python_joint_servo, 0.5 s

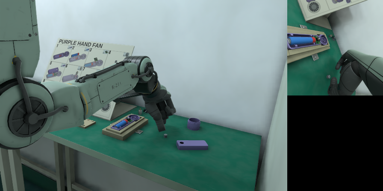R joints -1 -7 106 -7 -56 -29, 553 -18 37, 17 -40 -90, 92 40 0, 17, tips 22 31 129, 23 81 130, 8 52 89, -13 49 80. Torso joints 751. Camera -90 -336 368, 80 51 -30, 55 -83 5
arm.servo_j([-0.025, -0.128, 1.854, -0.116, -0.969, -0.507])
arm.gripper.move(0.017)
arm.move_thumb(0.022, 0.031, 0.129)
arm.move_index(0.023, 0.081, 0.130)
arm.move_middle(0.008, 0.052, 0.089)
arm.move_ring(-0.013, 0.049, 0.080)
torso.move(0.751)

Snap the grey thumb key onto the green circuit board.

arm.servo_j([0.035, -0.137, 1.826, 0.012, -0.910, -0.718])
arm.move_middle(0.007, 0.052, 0.089)
arm.move_ring(-0.013, 0.049, 0.079)
